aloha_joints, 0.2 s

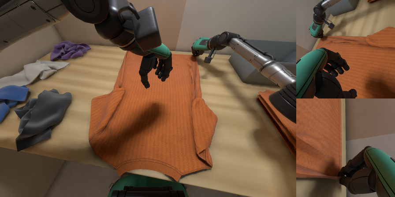R joints 93 34 -68 45 84 -36 -59, 834 -311 23, 53 -28 -80, 63 77 14, 0, tips 14 43 124, 22 52 126, 5 44 124, -13 47 121, -27 49 109. L joints 108 39 -70 122 83 -74 30, 443 -21 146, 1 -1 -100, -57 82 -1, 42, tips 15 -18 124, 21 -75 125, 4 -75 125, -12 -76 122, -28 -78 109. Torso joints 123. Base. Head 0 34. Camera 213 0 347, 62 0 -78, 0 -100 0
[1.885, 0.677, -1.222, 2.131, 1.447, -1.295, 0.524, 0.44, 0.015, -0.018, 0.124, 0.021, -0.075, 0.125, 0.004, -0.075, 0.125, -0.012, -0.076, 0.122, -0.028, -0.078, 0.109, 1.624, 0.597, -1.178, 0.780, 1.458, -0.635, -1.023, 0.00, 0.014, 0.043, 0.124, 0.022, 0.052, 0.126, 0.005, 0.044, 0.124, -0.013, 0.047, 0.121, -0.027, 0.049, 0.109, 0.123, 0.000, 0.000, 0.000, -0.001, 0.601]

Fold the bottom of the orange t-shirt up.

[1.886, 0.675, -1.222, 2.131, 1.447, -1.296, 0.525, 0.44, 0.015, -0.018, 0.124, 0.021, -0.076, 0.125, 0.004, -0.076, 0.125, -0.012, -0.076, 0.122, -0.028, -0.077, 0.109, 1.618, 0.653, -1.195, 0.848, 1.403, -0.626, -0.925, 0.00, 0.021, 0.083, 0.098, 0.018, 0.025, 0.112, 0.005, 0.036, 0.118, -0.013, 0.046, 0.121, -0.028, 0.049, 0.109, 0.123, -0.003, -0.013, 0.032, -0.001, 0.601]
